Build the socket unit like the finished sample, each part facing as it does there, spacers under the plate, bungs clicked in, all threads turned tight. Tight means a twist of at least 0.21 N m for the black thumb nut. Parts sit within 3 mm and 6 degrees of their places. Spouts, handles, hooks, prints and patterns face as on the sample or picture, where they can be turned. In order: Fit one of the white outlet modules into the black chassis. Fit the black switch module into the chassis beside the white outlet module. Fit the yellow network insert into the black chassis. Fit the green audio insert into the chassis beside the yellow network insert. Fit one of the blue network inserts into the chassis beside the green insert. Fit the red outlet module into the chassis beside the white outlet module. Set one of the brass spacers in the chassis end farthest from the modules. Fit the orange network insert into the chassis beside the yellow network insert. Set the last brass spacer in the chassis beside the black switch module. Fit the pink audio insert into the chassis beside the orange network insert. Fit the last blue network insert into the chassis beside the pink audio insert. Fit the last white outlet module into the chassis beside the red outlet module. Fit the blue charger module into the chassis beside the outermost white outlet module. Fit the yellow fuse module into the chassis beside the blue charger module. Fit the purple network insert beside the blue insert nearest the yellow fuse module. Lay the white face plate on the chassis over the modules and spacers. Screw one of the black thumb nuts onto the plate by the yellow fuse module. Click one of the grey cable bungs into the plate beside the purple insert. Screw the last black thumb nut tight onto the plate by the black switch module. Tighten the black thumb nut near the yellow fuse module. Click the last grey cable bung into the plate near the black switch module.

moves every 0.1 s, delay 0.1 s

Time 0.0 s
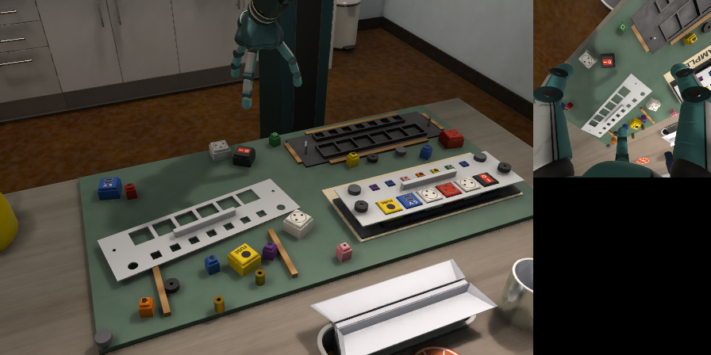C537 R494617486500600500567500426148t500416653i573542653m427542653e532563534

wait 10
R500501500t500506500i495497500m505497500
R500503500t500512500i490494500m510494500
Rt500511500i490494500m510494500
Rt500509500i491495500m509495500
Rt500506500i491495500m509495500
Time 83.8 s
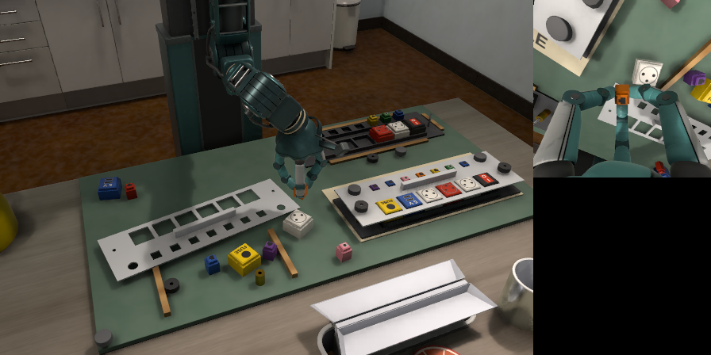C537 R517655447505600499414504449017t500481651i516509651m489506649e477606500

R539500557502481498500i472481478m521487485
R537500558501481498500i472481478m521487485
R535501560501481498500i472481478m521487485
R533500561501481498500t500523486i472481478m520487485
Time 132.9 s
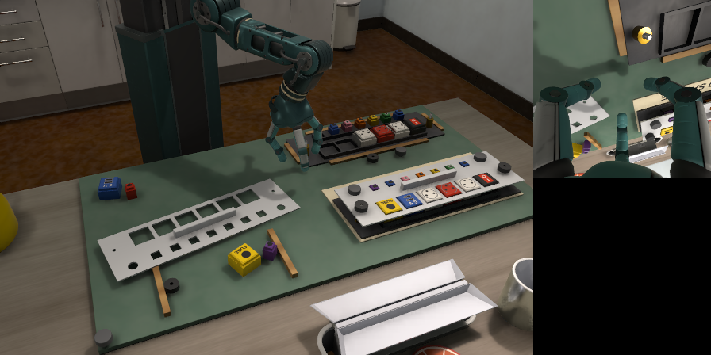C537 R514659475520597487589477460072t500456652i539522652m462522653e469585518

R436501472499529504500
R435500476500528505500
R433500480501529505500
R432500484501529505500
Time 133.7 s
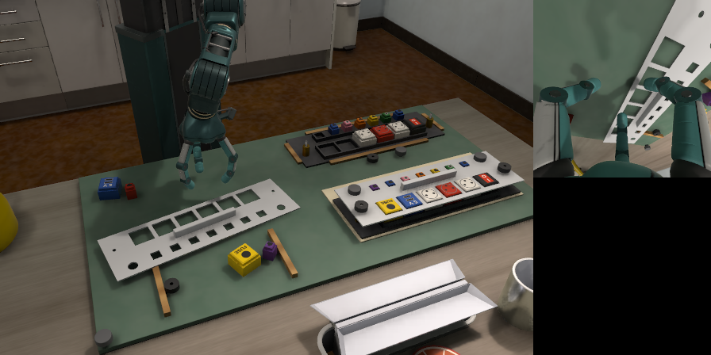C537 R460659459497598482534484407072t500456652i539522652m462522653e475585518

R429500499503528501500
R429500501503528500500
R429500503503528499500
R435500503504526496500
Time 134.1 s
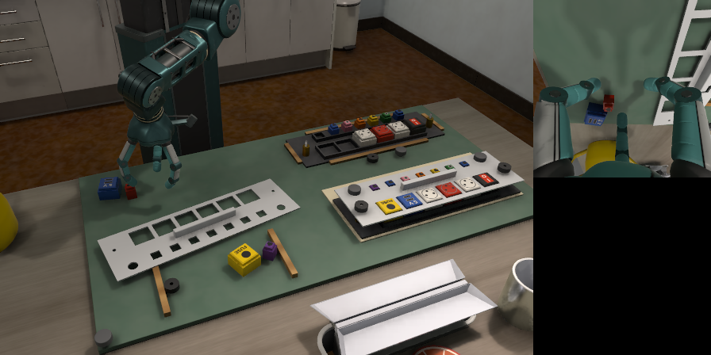C537 R431659460491599487495487401072t500456652i539522652m462522653e469585504

R443499503506523494500
R461499502506515494500
R479499501505508495500
R493502500504503496500
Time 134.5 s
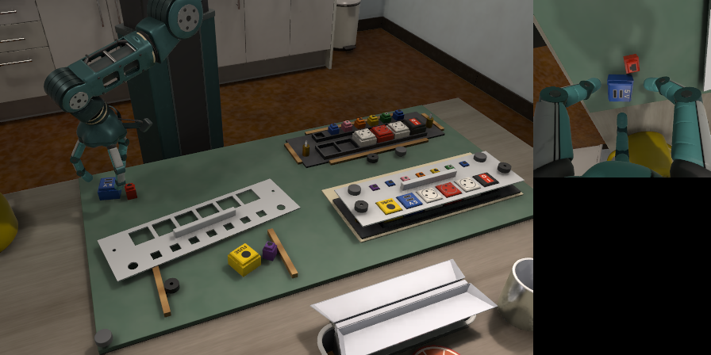C537 R409659461496600496464495407072t500456652i539522652m462522653e451579490

R499503500503501498500
R501503500
hold
hold
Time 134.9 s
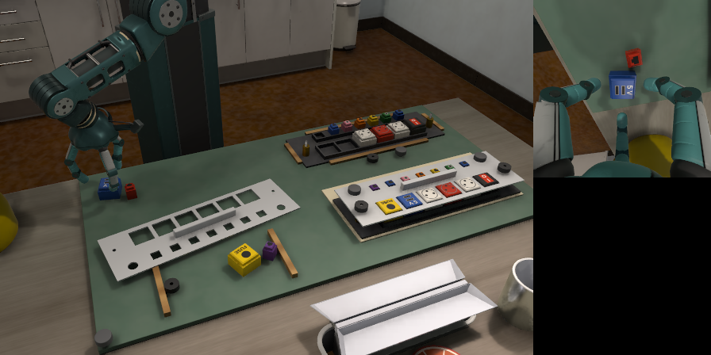C537 R407660462500600500461500408072t500456652i539522652m462522653e445576486

hold
hold
R500506500t500502500i498499500m503498500
R500512499t500508500i493496500m507496500
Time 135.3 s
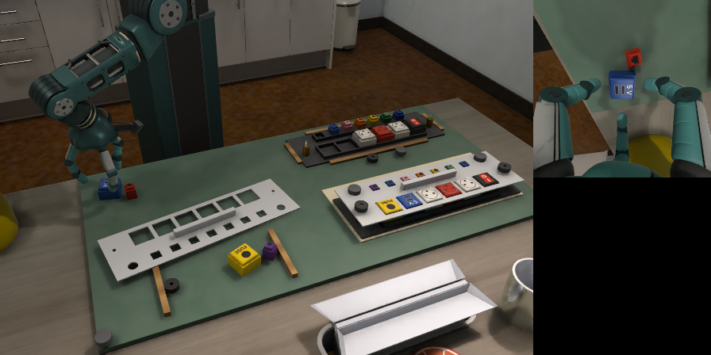C537 R407660462500600500461500408072t500456652i539522652m462522653e445576486

R500517499500500499500t500512500i490494500m511494500
R499517499t500512500i490494500m511494500
R499511500t500510500i490494500m505497500
Rt500499500i501500500m505497500
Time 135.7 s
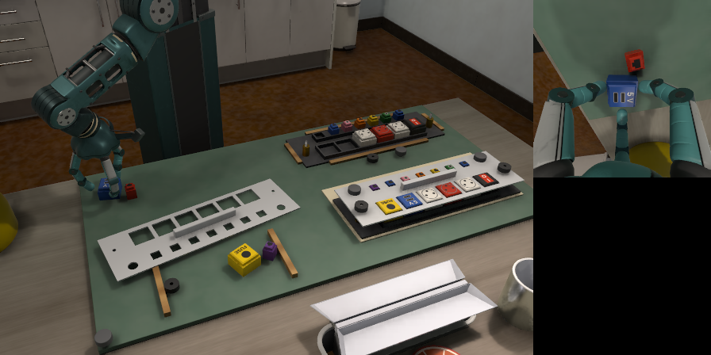C537 R407666461500600500461500408051t500467652i530518652m471517653e441572482

Rt500509497i488493496m511494496
Rt500520492i476486489m523487488
Rt500528487i466481481m530483480
Rt500527488m525486484
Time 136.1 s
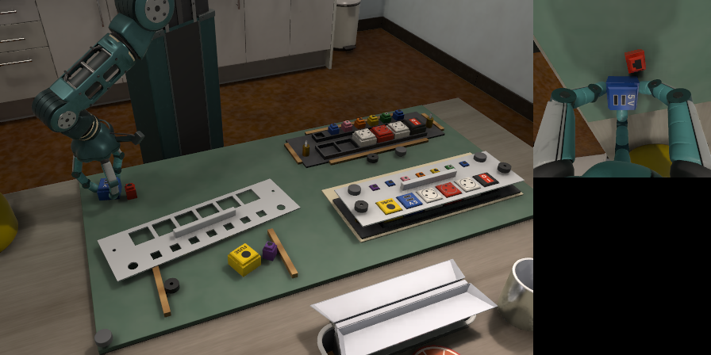C537 R407667461500600500461500408042t500468652i529517652m480511650e440572481

Rm523487486
Rm522487487
Ri468481482
R500499500499500502500
R501496500498500504500
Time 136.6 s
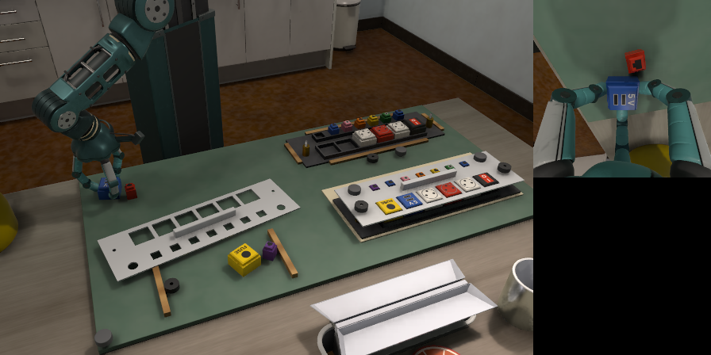C537 R407667461500600500461500408040t500469652i528516652m481511649e440572481

R502488500496500506500
R504479500494500507500
R512474500492499509500i468480481
R521473500490499511500i468480481
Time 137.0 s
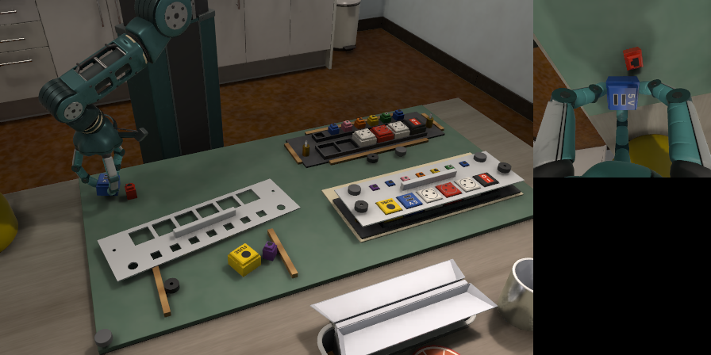C537 R407662461493600495462493408040t500469652i528516652m481511649e449578489

R535477499489498511500i468480481
R551484497488497508500i468480482m522488488
R564492496488497504500i468480482
R569497496490496499500i468480481
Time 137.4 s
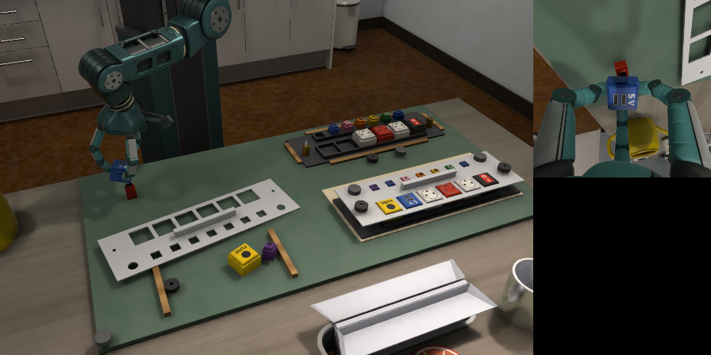C537 R420653460480596481466474409040t500469652i528516652m481511649e468585505

R569500497493495495500i468479481
R569501498495495492500i469479481
R569501501496495489500i469479481
R570500503497495488500i469479481
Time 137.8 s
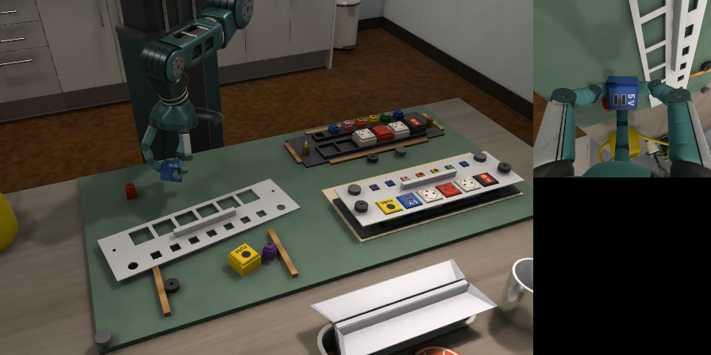C537 R449652458485594469470466411040t500469652i528516652m481511650e478585520

R570500507500494487500i469479481
R569501511503494486500i469479481
R567501515505495487500i469479481
R567501519508495488500i469479481m521488488
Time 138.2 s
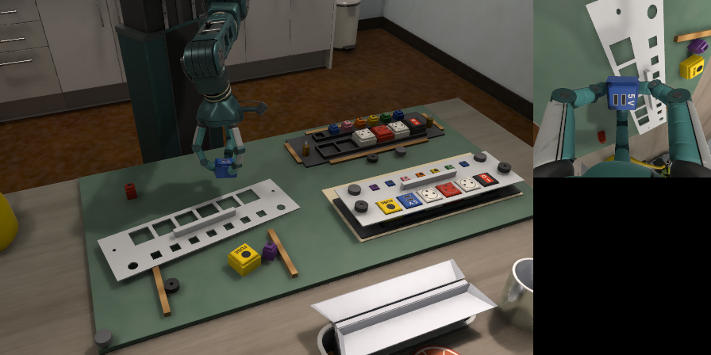C537 R477652461502595468472470409040t500469652i528516652m481511650e476584528

R566500523511495491500i469478481
R565500527513495495500i469478481
R563500532514495499500i469478481
R562500535513496501500i469478481
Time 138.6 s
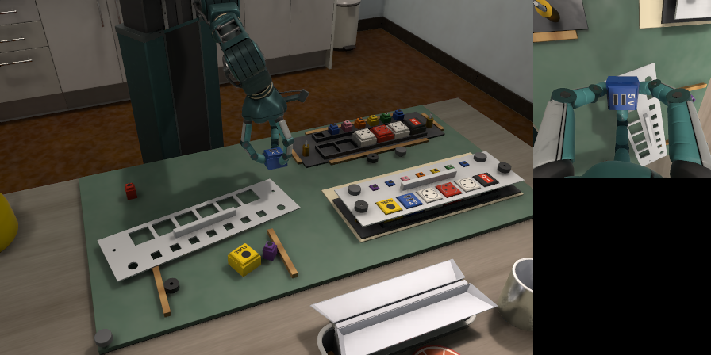C537 R504652470514597482475486404040t500469652i528516652m481511650e471584526

R559500539511496503500i469478481
R557500543508496504500i469478481
R555500545506497504500i469478481
R554500547505497503500t500527488i469478481m521488489
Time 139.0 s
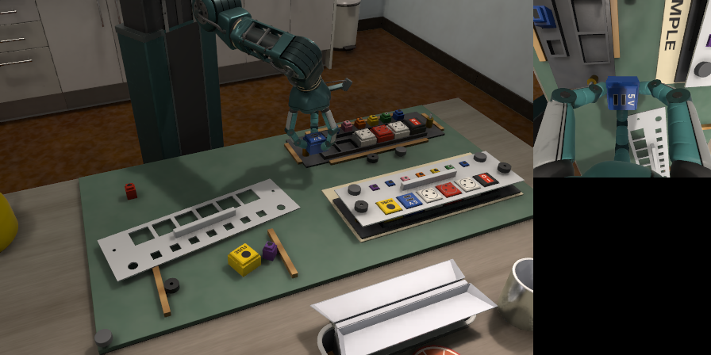C537 R528652486510599497481499402040t500469652i528516652m481511650e471585516

R545507541503497502500i469477481
R533518531502498502500i469477481
R520524518i469477481
R509522507i469477481
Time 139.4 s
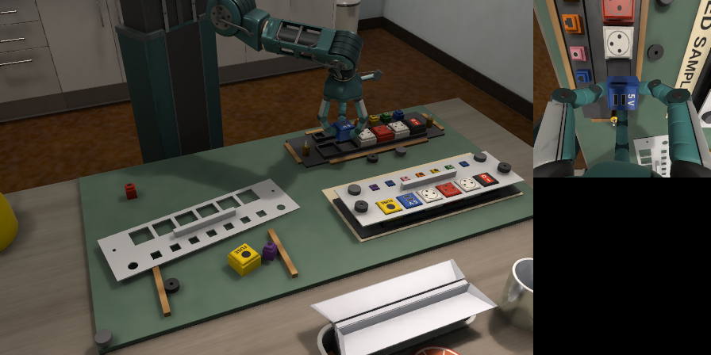C537 R545656503505600501485501401040t500469652i528516652m481511650e480585511

R502515501i469477481
Ri469477481
Ri469477481m520489489
Ri469477480
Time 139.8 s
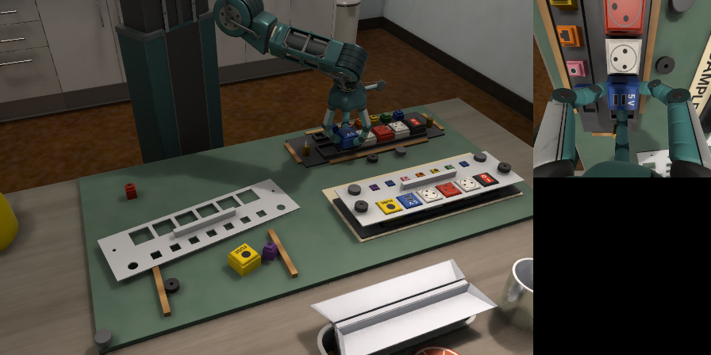C537 R547662504505600502485502401040t500469652i528516652m481511650e483585510

Ri469477480
Rt501527487i469477480
Ri469477480
Ri469477480
Ri469476480
R501500500500500501500i469476480
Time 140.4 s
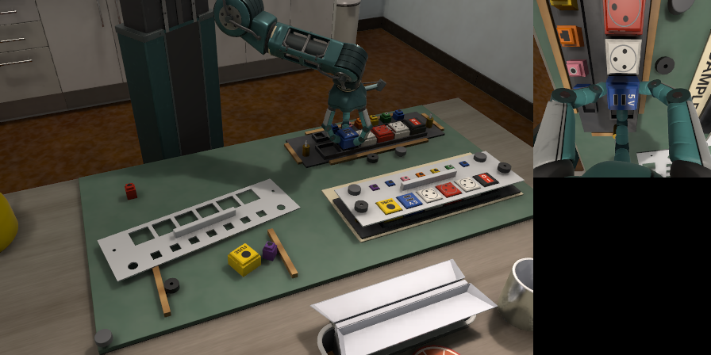C537 R548662504505600502485502401040t500469651i528516652m481511650e483585510

R501501500500500502500i469476480m519489490
R501504500500500502500i469476480
R500507500i469476480
R500511500i469476480
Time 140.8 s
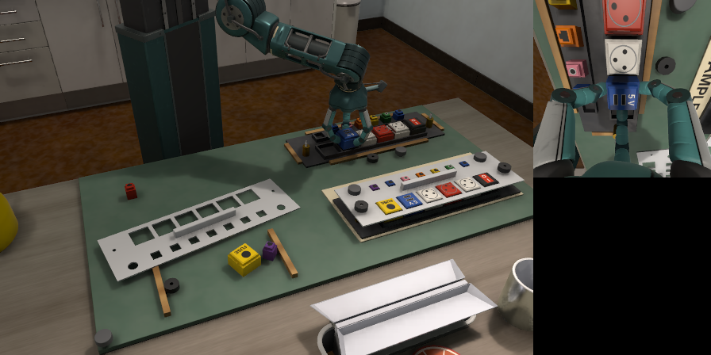C537 R548663504503600502485502401040t500469651i528516652m481511650e485585509

R500514499t501526488i469476480
R500513500t501526488i470477481
R500510500t501526488i470477481
Rt500526489i469482483m524486484
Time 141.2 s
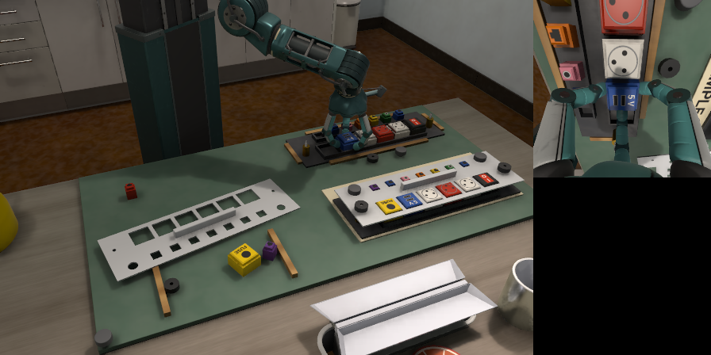C537 R548666504504600502485502401040t500469651i528516651m481511650e486584508

hold
hold
R500504500t500518493i477487490m517490490
R500500500t500505498i493496498m505497498
